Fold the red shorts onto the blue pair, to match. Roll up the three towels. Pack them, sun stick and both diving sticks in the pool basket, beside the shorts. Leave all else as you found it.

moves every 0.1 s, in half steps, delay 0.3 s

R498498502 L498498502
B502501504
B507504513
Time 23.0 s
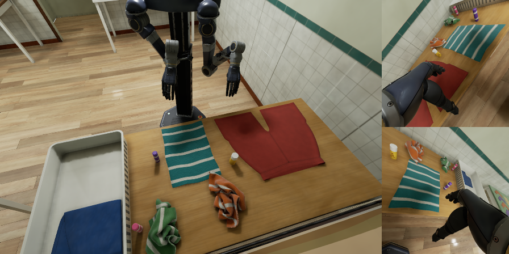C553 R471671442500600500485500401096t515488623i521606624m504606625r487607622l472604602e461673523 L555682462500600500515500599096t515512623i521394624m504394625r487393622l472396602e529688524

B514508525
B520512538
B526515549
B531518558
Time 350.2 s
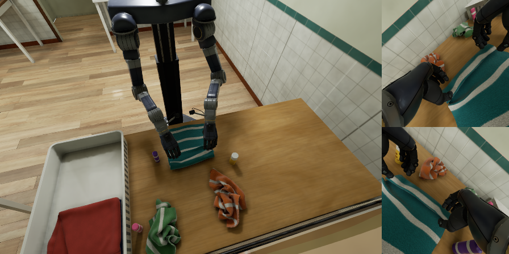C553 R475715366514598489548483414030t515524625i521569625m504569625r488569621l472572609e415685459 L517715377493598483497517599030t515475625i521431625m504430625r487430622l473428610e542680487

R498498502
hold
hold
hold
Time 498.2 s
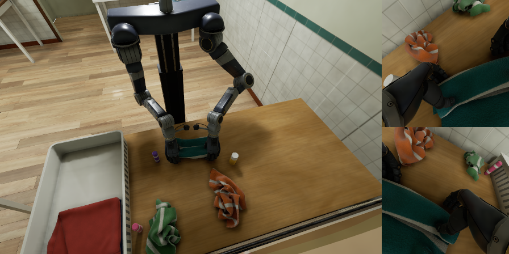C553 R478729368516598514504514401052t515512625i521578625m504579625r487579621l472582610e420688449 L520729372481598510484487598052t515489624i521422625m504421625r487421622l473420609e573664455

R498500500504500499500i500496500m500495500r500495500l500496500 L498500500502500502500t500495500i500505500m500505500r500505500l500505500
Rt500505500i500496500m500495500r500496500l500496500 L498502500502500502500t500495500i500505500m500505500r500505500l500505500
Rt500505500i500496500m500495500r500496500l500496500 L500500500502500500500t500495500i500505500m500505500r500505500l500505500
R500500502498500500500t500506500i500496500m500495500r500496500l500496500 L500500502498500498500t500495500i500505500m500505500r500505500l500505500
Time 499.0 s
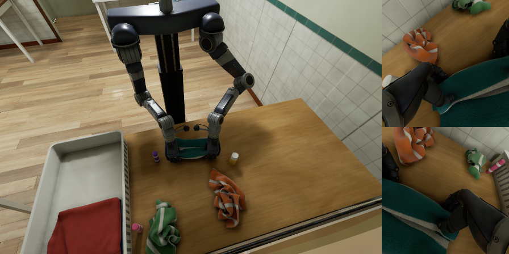C553 R478729368516597516504515401032t515520625i521567625m504566625r488567621l472571610e421688448 L519730372480597512484485598033t515482625i521434625m504434625r487434622l473433609e573663454

R498502502485500499500i500495500m500495500r500496500l500494500 L498502502485498497500t500498500i500505500m500505500r500506500l500505500
R498502502487500499500t500506500i500495500m500495500r500496500l500494500 L498502502487500497500i500506500m500505500r500506500l500505500
R498502502490500500500t500503499i500495500m500495500r500496500l500494500 L498502502489500498500i500506500m500505500r500506500l500505500
R498504502492500500500i500495500m500494500r500496500l501494500 L500504502491500498500i500506500m500506500r500506500l500505500
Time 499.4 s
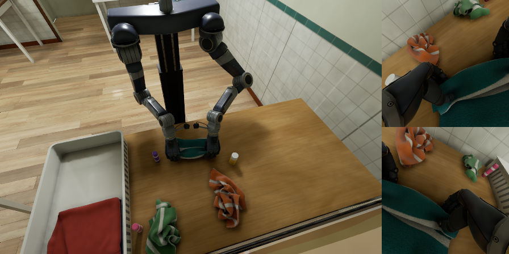C553 R478729369517598506504505400023t515523625i521562625m504561625r488562621l472563610e419688453 L519729372481598502484495598026t515481625i521440626m504439626r487440622l472439609e572666459

Ri500494500m500494500r500495500l501494500 L500504502i500507499m500506499r500506499l500505500
R498504500i500494500m500494500r500495500l500494500 L500502502i500507499m500506499r500506499l500505500
R498502500i500493499m500493499r500495500l500494499 Li500507498m500506499r500506500l500505500
Ri500493499m500493499r500495500l500495499 Lt499497499m500505500
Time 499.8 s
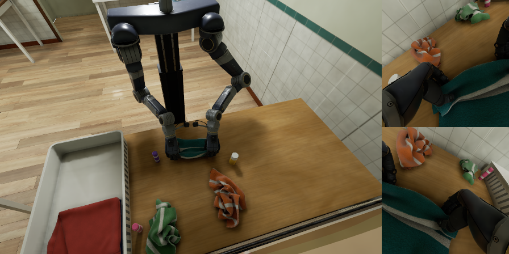C553 R478729368517598501504500400018t515523625i521557626m504555626r487557621l473556610e417688455 L519729372483598497484500599021t516482625i521446626m504446626r487447622l472446609e572668462

Ri500493498r500495500 Lt499493499i499502499m500502500
Rt500517497i499493497m501496498r500494500 Lt500479497i499506498m500501499
Rt502529492i498488495m501493496r500496500 Lt502469492i498512495m500503497
Rt503538487i498484493m501491495 Lt503462487i498518492m501508496
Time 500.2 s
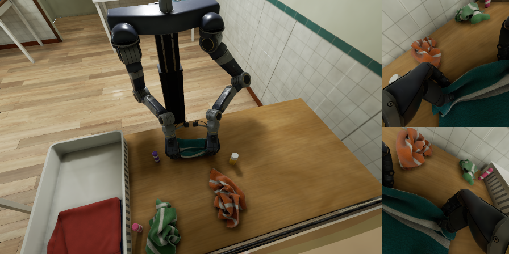C553 R478729368518598500504500400013t516522625i522551626m503549626r487551622l472549609e417688455 L519729372483598497484500599015t516482625i521451625m504452625r487453622l472451609e572668462

Rm501490495 Lt503466487i498519491
Rt503535487i499483492m502489495 Lm501509496
Rt503535486i499482491 Lt503466487m500510495
Rt503535486m499488494 Lt503465487
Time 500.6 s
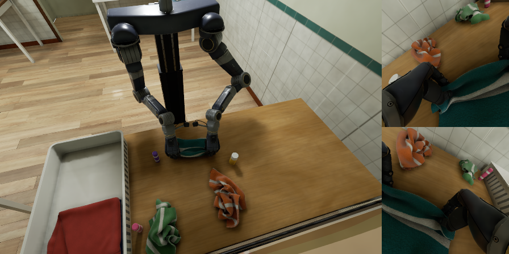C553 R478728368518598500504500400006t515528625i520548625m503549626r487547622l472549609e417688455 L519729372483598497484501599007t515473624i520452625m505451625r487452622l472451609e572668462

Lm501510495
hold
R498504502 L500502502t503465486
R497494505498498500500 L499492506498498498500m503510495
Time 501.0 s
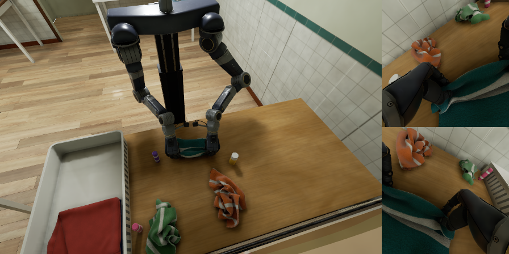C553 R478728368518598500504500400006t516528625i521548625m508549627r487547622l472549609e417688455 L519728372483598497484500599006t515472624i521451625m502452625r487452622l472451609e572668462

R497482507496496501500 L500482508
R496474509496496501500 L496474511496498499500
R496470509494496501500 L497468513494498499500
R496466509494494499500m497489494 L496466517494498499500
R496464511494492499500 L496466517493498497500
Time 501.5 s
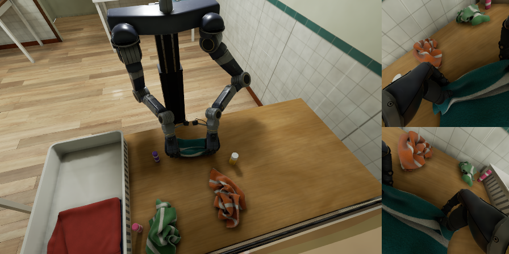C553 R477725369517599499507498400006t516528625i521548625m508549627r487547622l472549609e417688457 L519725373483598495483503598005t515472624i521451625m502452626r487452622l472451609e572668465

R494464511492492500500 L494464520493496497500
R495462513491492498500 L493460522491496498500e502500520
R495458513491492498500 L493458524489496498500e503500522
R497458513489492498500 L493458524489496498500e501502522
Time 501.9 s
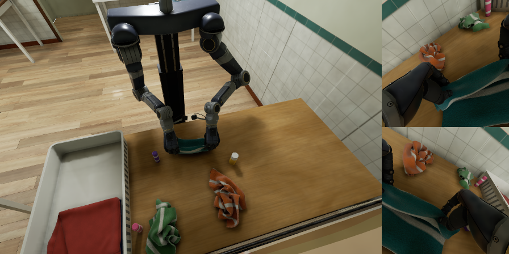C553 R477717371517598494512492401006t517528625i521548625m508549627r487547622l472549609e415687459 L518717377485598489480508598005t515472624i521451625m502452626r487452622l472451609e572669469

R497460513489492498500 L493460524491496498500
R497462513491492498500 L494462522491496498500
R496464511491492498500 L494464520491496498500
R496464511491494498500 L494466518493498497500
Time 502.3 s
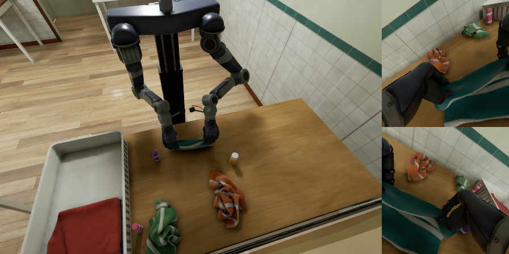C553 R476708373519597488518485403006t517528625i521549625m508549627r487547622l472549609e414686463 L517708382487597481478516596005t515472624i521451625m502452626r487452622l472451609e572669474

R496464509491494498500 L494468518493498497500
R496468509491494498500 L496468517491498498500
R496470509491494498500 L495468515491498498500
R498470509491494498500 L497470513493496497500
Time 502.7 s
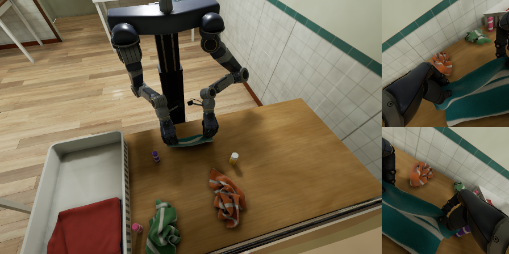C553 R476700375522596483522478405006t517529625i521549625m508549627r487547622l472549609e412686466 L516700385489596475476522594005t515472624i521451625m502452626r487452622l472451609e572670478

R499482504 L496482509496498499500
R498494502
hold
hold
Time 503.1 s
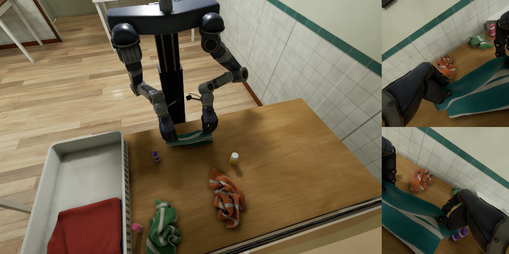C553 R475695376524595479526473407006t518529625i521549625m508550627r487547622l472549609e411685468 L516695388490595470474527593005t515472624i521451625m502452626r487452622l472451609e572670479

hold
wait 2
R498486502498500500500 L498486502498500498500
R498474502496500499500 L499472504495500497500
R499468504496500499500 L499468504494500499500
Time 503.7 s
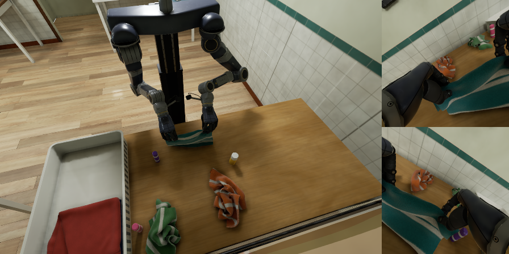C553 R475695376524595479525473407006t518529625i521549625m508550627r487547622l472549609e411685468 L516695387490595470474527593005t515472624i521451625m502452626r487452622l472451609e572670479

R497468505496500499500 L497468505494500499500
R497468505496500499500 L497468505495500497500
R497468505493500497500 L497468505495500497500
R499468504 L497468505496500499500
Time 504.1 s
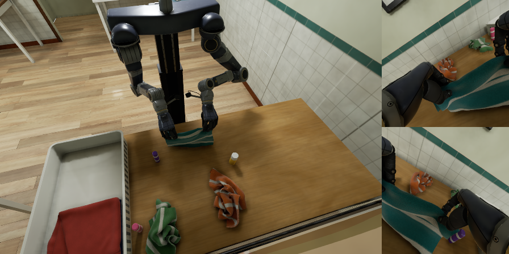C553 R475689377524594476525470408006t518529625i521550625m508550627r487547622l472549609e412685467 L516689388491594467475530592005t515472624i521451625m502452626r487452622l472451609e572670479

R499472504496500499500 L499470504496500499500
R498482502 L498482502
hold
hold
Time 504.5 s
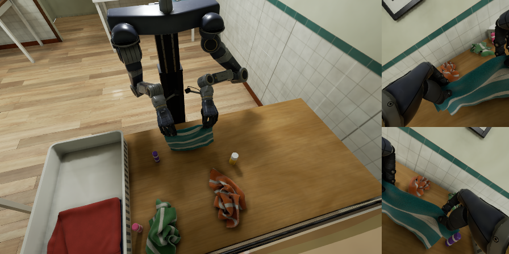C553 R475682377525593473525467409006t518529625i521550625m508550627r487547622l472549609e412686465 L515682388492593464475534591005t515471624i521451625m502452626r487452622l472451609e571670477

hold
hold
hold
hold
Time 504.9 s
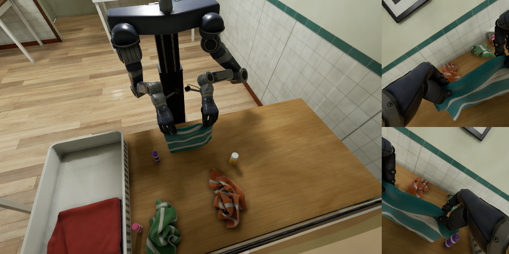C553 R475681377525593472525466409006t518529625i521550625m508550627r487547622l472549609e412686465 L515681388493593463475534591005t515471624i521451625m502452626r487452622l472451609e571671477

hold
hold
hold
hold
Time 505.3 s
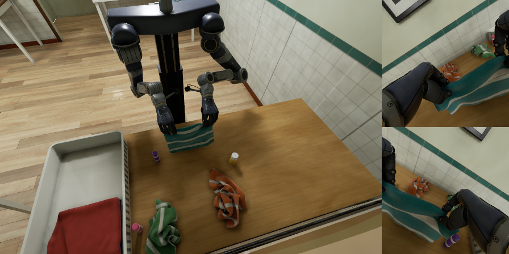C553 R475681377525593472525466409006t518529625i521550625m508550627r487547622l472549609e412686465 L515681388493593463475534591005t515471624i521451625m502452626r487452622l472451609e571671477

hold
hold
hold
hold
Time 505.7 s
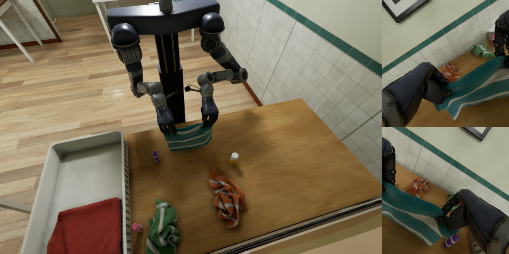C553 R475681377525593472525466409006t518529625i521550625m508550627r487547622l472549609e412686465 L515681388493593463475534591005t515471624i521451625m502452626r487452622l472451609e571671477

hold
hold
hold
hold
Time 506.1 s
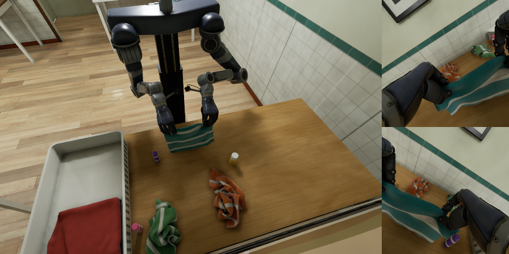C553 R475681377525593472525466409006t518529625i521550625m508550627r487547622l472549609e412686465 L515681388493593463475534591005t515471624i521451625m502452626r487452622l472451609e571671477

hold
hold
hold
hold
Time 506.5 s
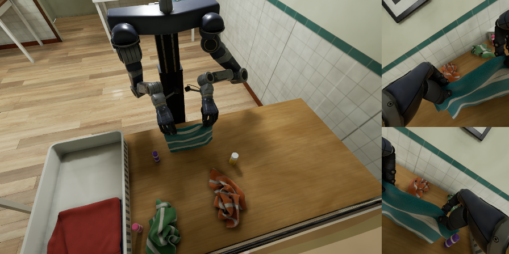C553 R475681377525593472525466409006t518529625i521550625m508550627r487547622l472549609e412686465 L515681388493593463475534591005t515471624i521451625m502452626r487452622l472451609e571671477

B499500500
B490500500
B476500500
B462500500
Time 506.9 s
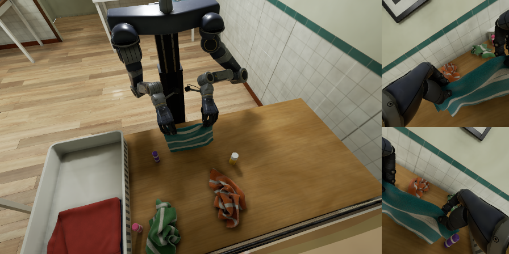C553 R475681377525593472525466409006t518529625i521550625m508550627r487547622l472549609e412686465 L515681388493593463475534591005t515471624i521451625m502452626r487452622l472451609e571671477

B451500501
B445500501
L499498504498500500500 B446501500
B452501500
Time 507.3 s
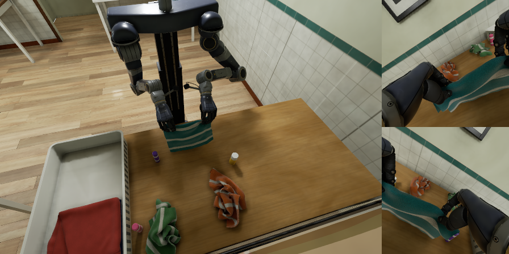C553 R472681388525593473525466409006t518529625i521550625m508550627r487547622l472549609e408686480 L512681400492593463475534591005t515471624i521451625m502452626r487452622l472451609e567670492

B462500501
B476500501
hold
hold
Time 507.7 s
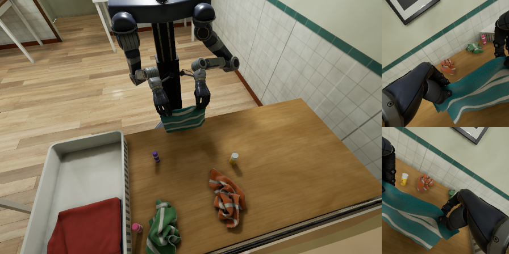C553 R466681412525593472525466409006t518529625i521550625m508550627r487547622l472549609e403686500 L506680424492592462475535590005t515471624i521451625m502452626r487452622l472451609e561670513

hold
hold
hold
hold
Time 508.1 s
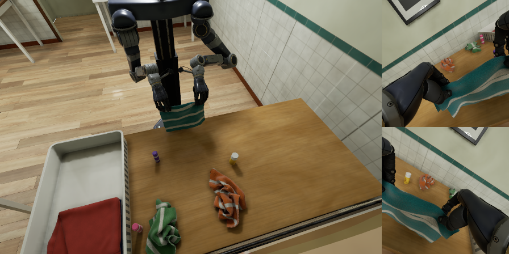C553 R465681415525593472525466409006t518529625i521550625m508550627r487547622l472549609e402686502 L505681426492592463475535590005t515471624i521451625m502452626r487452622l472451609e561670516

hold
hold
hold
hold
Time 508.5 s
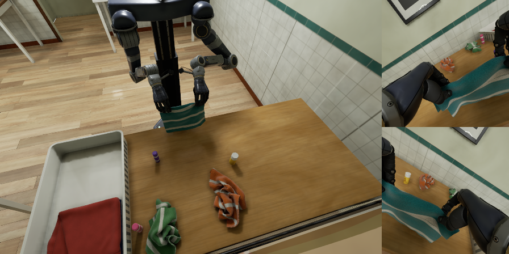C553 R465681415525593472525466409006t518529625i521550625m508550627r487547622l472549609e402686502 L505681427492592462475535590005t515471624i521451625m502452626r487452622l472451609e561670516

hold
hold
hold
hold
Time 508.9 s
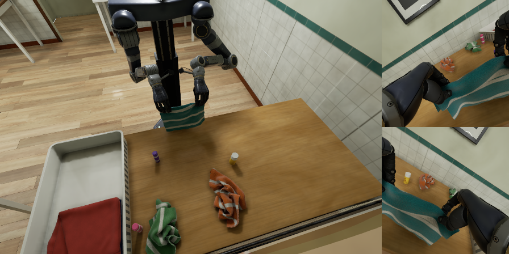C553 R465681415525593472525466409006t518529625i521550625m508550627r487547622l472549609e402686502 L505681426492592463475534590005t515471624i521451625m502452626r487452622l472451609e561670516

hold
Re490500490
hold
Re487500488
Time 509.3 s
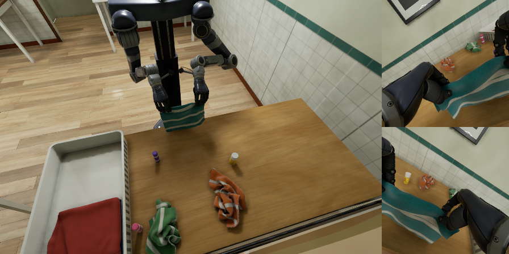C553 R465681415525593472525466409006t518529625i521550625m508550627r487547622l472549609e402686502 L505681426492592463475535590005t515471624i521451625m502452626r487452622l472451609e561670516

hold
Re487500486
hold
Re487500486
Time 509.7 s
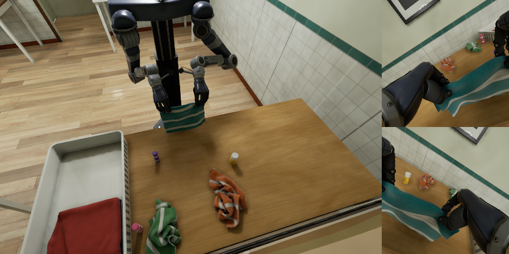C553 R465681415525593472525466409006t518529625i521550625m508550627r487547622l472549609e400686500 L505681426492592463475535590005t515471624i521451625m502452626r487452622l472451609e561670516

hold
Re487500486
hold
R500500500e487498486 L500500500
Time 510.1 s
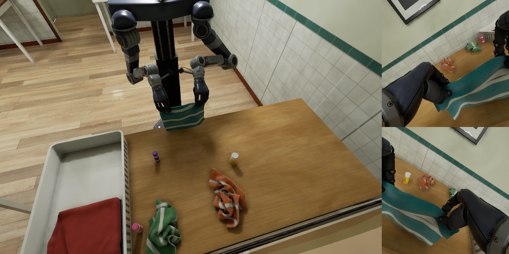C553 R465681415525593472525466409006t518529625i521550625m508550627r487547622l472549609e397686497 L505681426492592463475535590005t515471624i521451625m502452626r487452622l472451609e561670516

R500506490 L502506489
R504514481 L504514479
R503518475 L503518475
R505520474 L503520475
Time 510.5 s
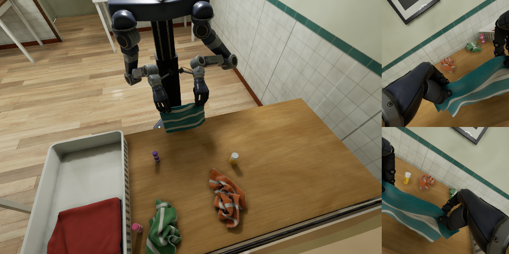C553 R465681414525593472525466409006t518529625i521550625m508550627r487547622l472549609e395686495 L506681426492592463475535590005t515471624i521451625m502452626r487452622l472451609e561670515

R505520474 L505520474
R505520476 L505522476
R505522476498500498500 L505524476
R505526476 L507526476
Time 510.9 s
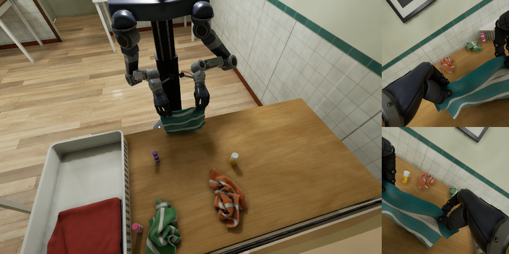C553 R466686408525593472525466409006t518529625i521550625m508550627r487547622l472549609e398686494 L507686420492592463475534590005t515471624i521451625m502452626r487452622l472451609e560671514

R505528476498500498500 L507526476
R505528476 L505526476498500498500
R505528476 L505528476
R505528476498500500500 L505528476496500501500
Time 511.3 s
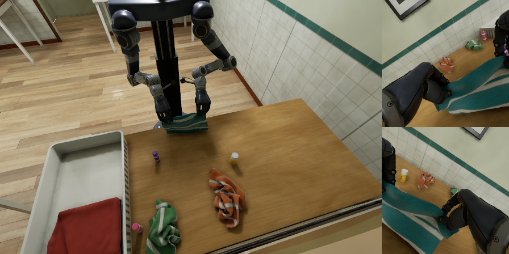C553 R468691403526592472525466409006t518529625i521550625m509550627r487547622l472549609e400687494 L508691414492592463475534590005t515471624i521451625m502452626r487452622l472451609e559672513

R505526476 L507526476
R507526476498500498500 L507526476
R507526476 L507526476498500498500
R505526474498500498500 L505526474
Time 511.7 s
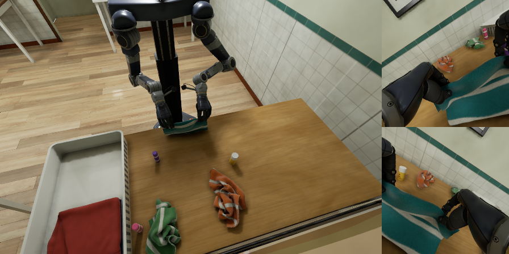C553 R469698397526592471525465410006t518529625i521550625m509550627r487547622l472549609e404687493 L510698408492592461475536590005t515471624i521451625m502452626r487452622l472451609e557673512

R505526474 L505526474e497502484
R507526476498500500500 L507526476
R507526476 L507526476
R505526476498500498500 L505524476498500498500
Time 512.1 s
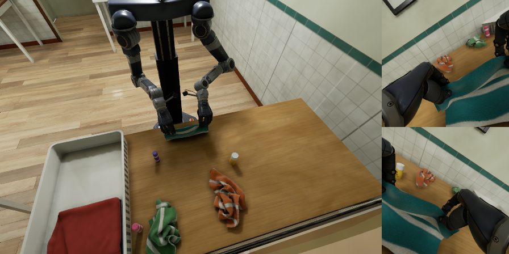C553 R471704391527592470525464410006t518529624i521550625m509550627r487547622l472549609e408688491 L511704402493592461475537590005t515471624i521451625m502452626r487452622l472451609e556674509

R505524476496500499500 L505524476
R505524476 L505524476496500501500
R505524476 L507524476
R505524476498500498500 L507524478498500498500
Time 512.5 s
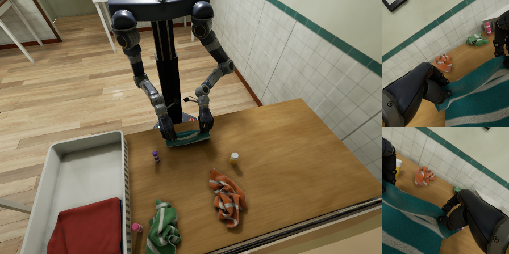C553 R473710385527591469525463411006t518529624i521550626m509550627r487547622l472549609e412688489 L513710396493591460476537590005t515471624i521451625m502452626r487452622l472451609e554675505

R507524478496500499500 L507524478496500499500
R506524478 L506522478496500499500
R504520481498500498500 L504522481
R502520483496500499500 L504520483496500499500e491502486
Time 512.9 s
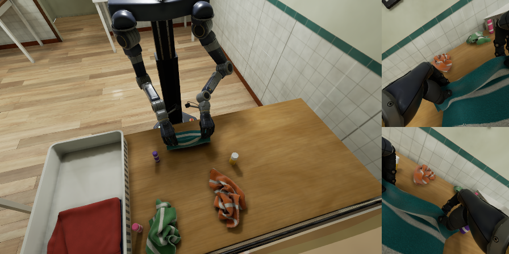C553 R474716379527591468525461411006t518530624i521550626m509550627r487547622l472549609e417688487 L515716390493591459476539589005t515471624i521451625m502452626r487452622l472451609e552676503

R503520485493500497500 L503518485493500497500
R502518489491500498500 L502518489491500498500
R503516493489500498500 L503516493489498498500
R500516498487500497500e507500505 L502514498487498497500
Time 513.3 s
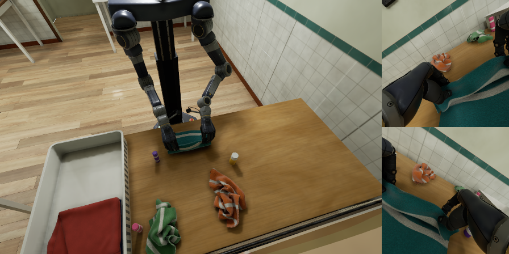C553 R476721374528590466524459412006t518530624i521550626m509550627r487547622l472549609e420687485 L516721385494590456476541588005t515471624i521451625m502451626r487452622l472451609e549677500

R497516505485502495500 L499514504485500495500
R497514513485500495500 L497514513483500496500
R496512517485500495500 L496512517483500496500
R494510518485500495500 L494512520485500495500
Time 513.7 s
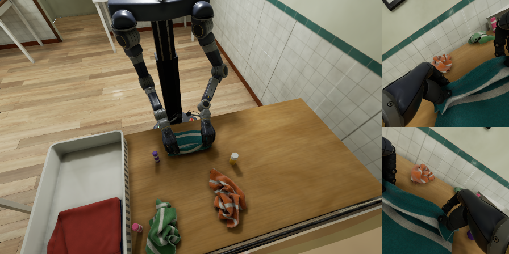C553 R476725372529586458523451416005t518530624i521551626m509551627r487547622l472549609e420687486 L517725383496586449477549584005t515471624i521451625m502451626r487452622l472451609e541682505

R496510519487500497500 L494512522487498497500
R494510520489500498500 L494512522489500498500
R494510522489500498500 L494514522491500496500
R494510522489500498500 L494512520491500498500e489502517
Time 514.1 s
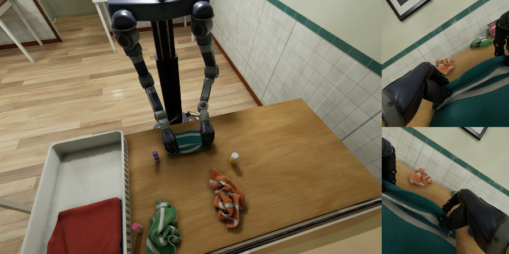C553 R475727375533579448521440422005t518531624i521552626m509551628r487547622l472549609e420687491 L516726386499579439479560577005t515470624i521450626m502451627r487452623l472451609e529686513

R495510515 L493510514494500499500
hold
hold
R496508501
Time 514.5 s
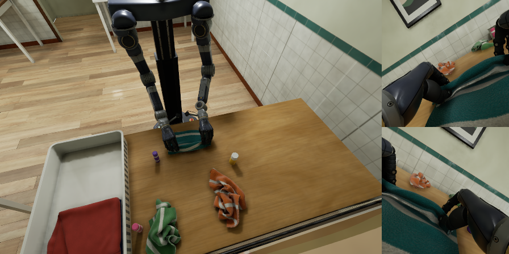C553 R475727379535573442520434428005t518532624i521553626m509552628r487547622l472549609e421687495 L515727390501574433480566572005t515469624i521449626m501450627r487451623l472451609e526687517

hold
hold
R498500498507500503500 L498502498509500502500
R499494494511500504500 L499496496513500503500
R498490492513500505500 L499492496513500503500
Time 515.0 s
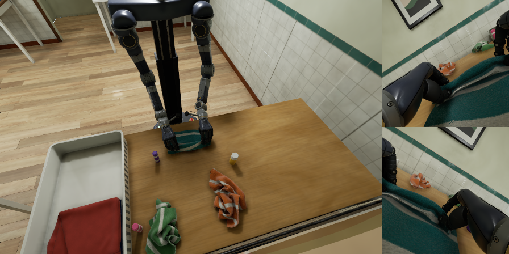C553 R475727379535573442520433428005t518532624i521553626m509552628r487547622l472549609e421687495 L515727390501573432480567572005t515469624i521449626m501450627r487451623l472451609e526687517

R498484492513502505500 L501486494511500502500
R499482494511502504500 L501482494509502502500
R500482498509500502500 L501480496511500504500e530496487
R500482498511500504500 L502478498513500505500
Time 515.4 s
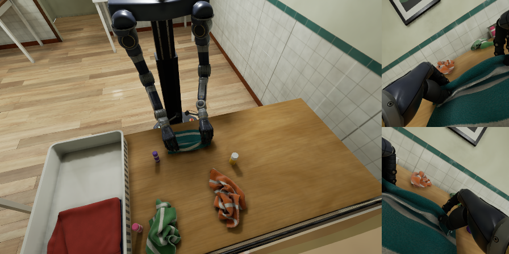C553 R474726378532579448521440423005t518532624i521552626m509552628r487547622l472549609e419687493 L515726389499579439478560577005t515469624i521449626m501450627r487451623l472451609e520688517

R500476498518500506500 L498474498517502504500
R502470500522500506500 L502472500522500506500
R502470500524500505500e531496481 L500474500524500507500t503467487
R502474500520500506500 L498476500522500506500
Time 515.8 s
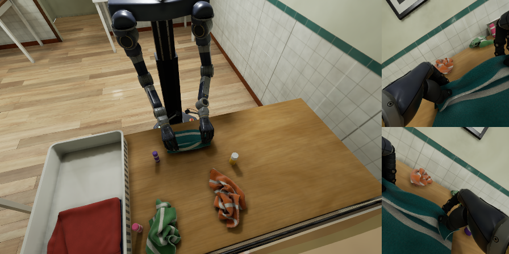C553 R474722377529585455523449417005t518531624i521552626m509552628r487547622l472549609e419688491 L515722388496584446477552583005t515470624i521450626m502451627r487452622l472451609e531686513

R498486500511500504500
R498496502 L498494500504500501500
Lt504466486
hold
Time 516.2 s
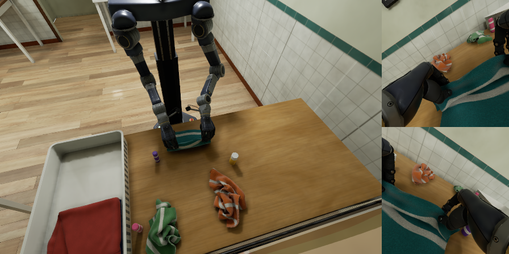C553 R475717377526592469525463410005t518530624i521551626m509551627r487547622l472549609e424687488 L515717388493591460476537590005t515470624i521450626m502451626r487452622l472451609e543681505

hold
hold
hold
hold
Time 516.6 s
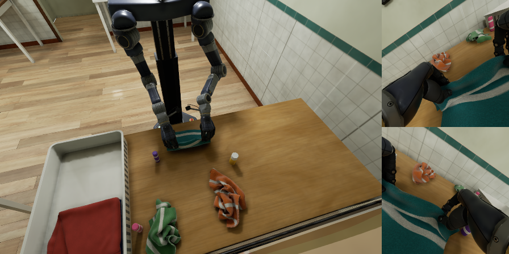C553 R475717377526592470525464410005t518530625i521551626m509551627r487547622l472549609e424687488 L515717388493592461475536590005t515470625i521450626m502451626r487452622l472451609e544680505

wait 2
R500506498498500498500 L502506498496500499500
R501512494493500497500 L503512493493500497500
R503516493491500498500 L501514494491500498500
R503516495493498497500 L501516494491500498500
R500516498493498497500 L502516498491500498500
R500514500493500497500 L500516500494500499500
